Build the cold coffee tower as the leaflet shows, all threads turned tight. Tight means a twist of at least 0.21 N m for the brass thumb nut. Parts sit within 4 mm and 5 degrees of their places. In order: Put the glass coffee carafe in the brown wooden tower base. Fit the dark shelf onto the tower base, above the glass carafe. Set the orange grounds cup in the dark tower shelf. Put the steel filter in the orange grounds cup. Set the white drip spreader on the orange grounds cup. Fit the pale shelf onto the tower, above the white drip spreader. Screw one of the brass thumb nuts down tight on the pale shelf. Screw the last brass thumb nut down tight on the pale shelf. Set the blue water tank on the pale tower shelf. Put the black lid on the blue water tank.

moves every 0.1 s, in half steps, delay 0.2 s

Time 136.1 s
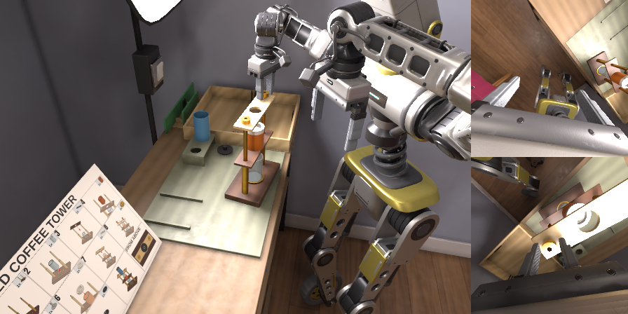C537 R522644514500600500451500413036e539606582 L549609410500600500463500593110e597568358

R500502500500378498500
R498500500500378498500
R500500500500386500500
R500500500500428500500
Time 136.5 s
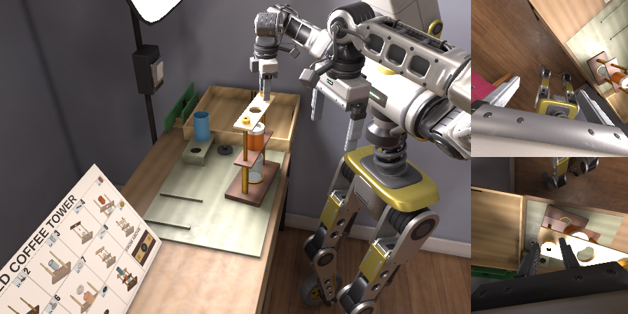C537 R522644514500600500538500407036e539606581 L549609410500600500463500593110e597568358

R500500500500474500500
hold
hold
R500500500500516500464
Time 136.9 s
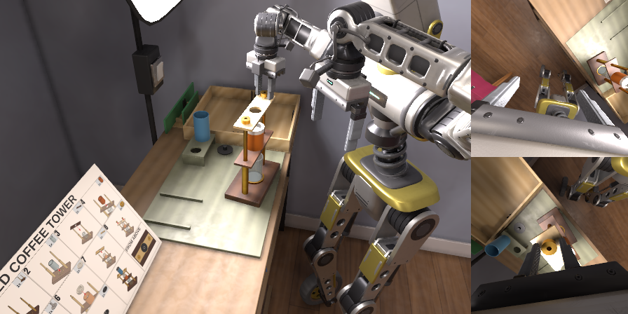C537 R522644514500600500573500432036e539607581 L549609410500600500463500593110e597568358

R500500500500536500500
R500500500500570500500
R502500500500602500500
R502500500500618502500e504494501
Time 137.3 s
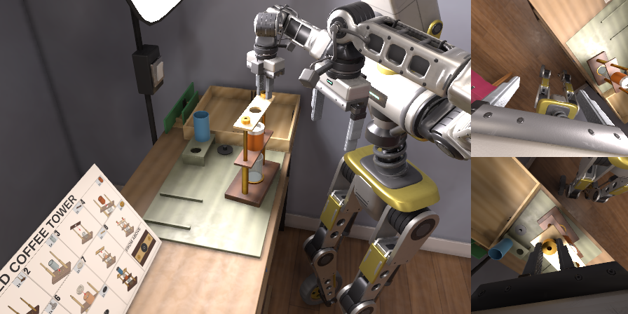C537 R522644514500600500559500419026e539607581 L549609410500600500463500593110e597568358

R502500500500620502500
R500500498500620500500
R500500498500622500500
R500500498500622502500
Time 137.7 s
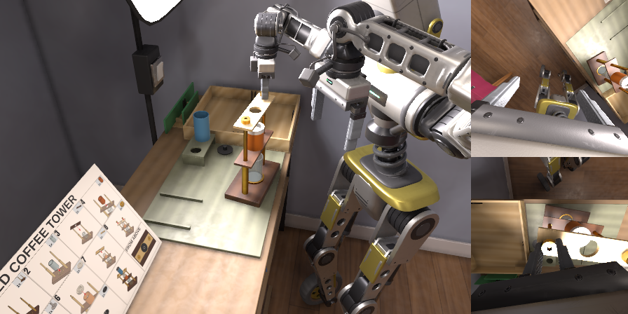C537 R522644514500600500478500403025e539606582 L549609410500600500463500593110e597568357

R500500498502622500500
R500500498502622500500
R500500498502620502500
R500500498502620502500
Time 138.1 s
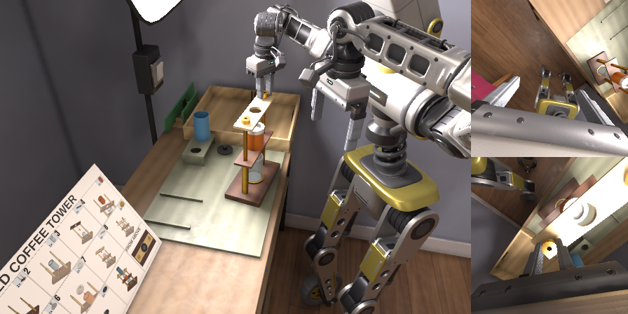C537 R522644514500600500415500447025e539606582 L549609410500600500463500593110e597568357

R500500498502622500500
R500500498500622500500e502492500 Le500500502
R500500498500620502500
R500500498502620502500
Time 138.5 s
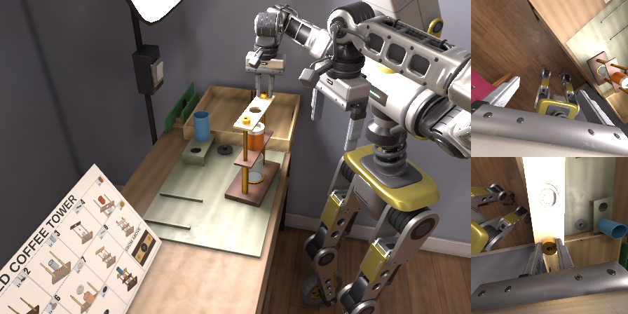C537 R522644514500600500410500543025e539606582 L549609410500600500463500593110e597568357

R500500498502622500500
R500500498502622502500
R500500498502622502500
R500500498502622502500
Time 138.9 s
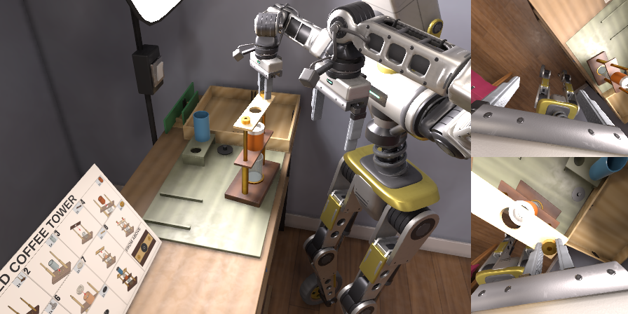C537 R522644514500600500477500597025e539606582 L549609410500600500463500593110e597568358

R500500498502620502500
R500500500502620500500
R500500500502622500500
R500500500502622500500
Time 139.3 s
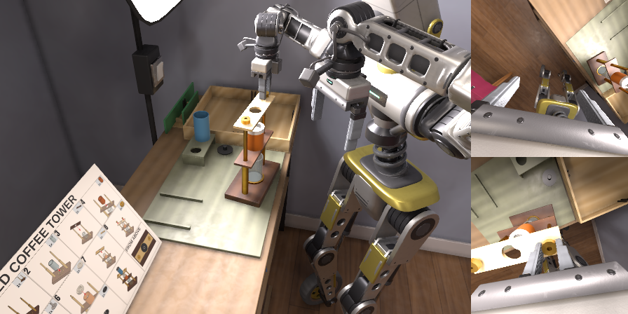C537 R522644514500600500561500579025e539606582 L549609410500600500463500593110e597568357

R500500500502612500500e502492498
R500500500502572500500
hold
hold
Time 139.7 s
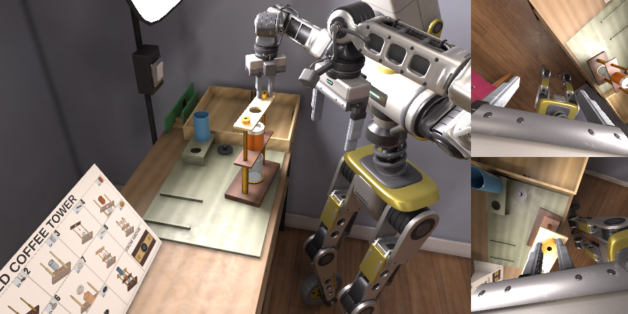C537 R522644514500600500599500515025e540606582 L549609410500600500463500593110e597568357

R500500500502500500500
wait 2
R500500500502484500511
R500500500502464500500
R500500500502430500500
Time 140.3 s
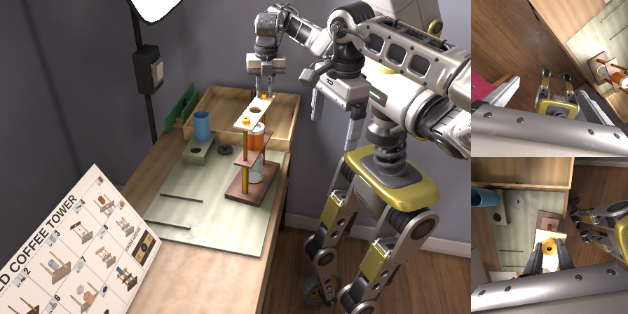C537 R522644514500600500600500504025e540606582 L549609410500600500463500593110e597568358

R500500500500398498500
R500500500500382498500
R500500500500380500500
R500500500500380500500
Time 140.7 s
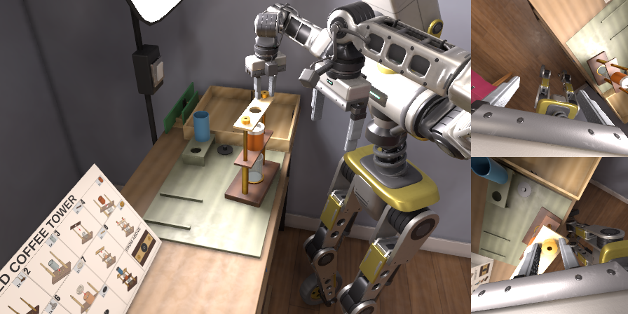C537 R522644514500600500581500559036e539606582 L549609410500600500463500593110e597568358

R500500500500380500500
R500500500498378498500
R500500500498378498500
R500500500500380500500e504496499
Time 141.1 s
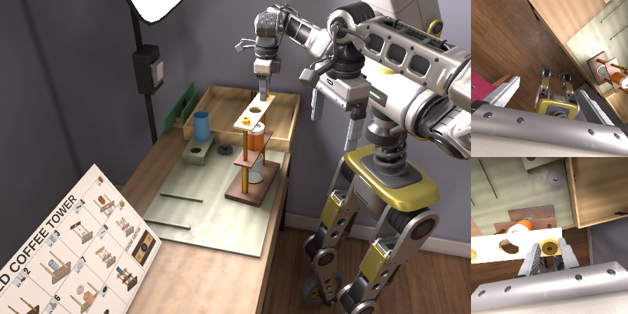C537 R522644514500600501516499599036e539606582 L549609410500600500463500593110e597568358

R500500500500380500500
R500500500500378500500
R500500500500378498500
R500500500500378498500
